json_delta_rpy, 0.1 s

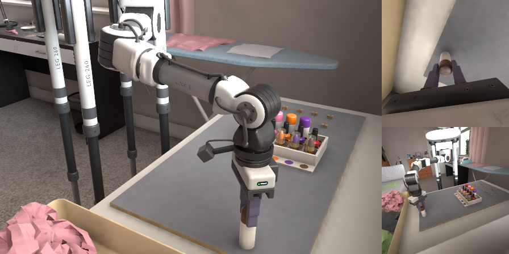R 872 -191 89, 2 0 -100, -85 52 -1, 29. Base. Camera 1224 -638 540, -69 59 -43, 65 76 0

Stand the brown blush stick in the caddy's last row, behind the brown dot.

{"arm": {"position": {"x": -0.1, "y": 1.4, "z": 13.0}, "grip": 0.23}}
